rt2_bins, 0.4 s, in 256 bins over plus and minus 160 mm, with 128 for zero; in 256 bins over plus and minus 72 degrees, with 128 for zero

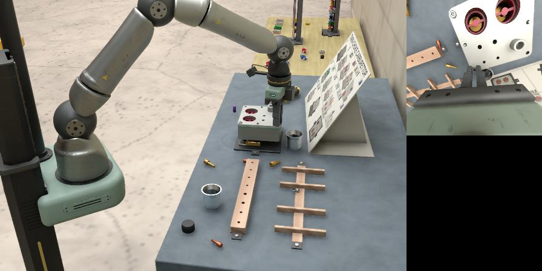R 604 -156 101, 0 0 -100, 79 62 0, 9. Base. Camera -150 -1234 746, 37 80 -47, 90 -44 -4

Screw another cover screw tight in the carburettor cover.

0 128 128 128 128 128 47 255 128 128 128
